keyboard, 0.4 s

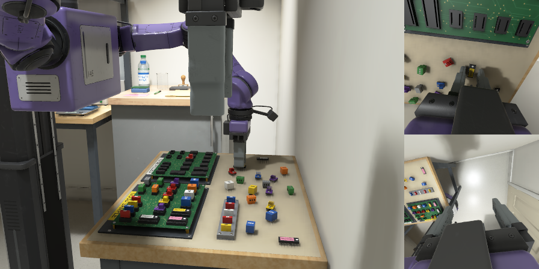R 11 50 367, 0 100 0, -14 0 -99, 94. L 105 334 1012, 0 100 0, 22 0 98, 29. Base. Camera 357, 0 24 97, 100 1 0

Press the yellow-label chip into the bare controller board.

L> f2 x29
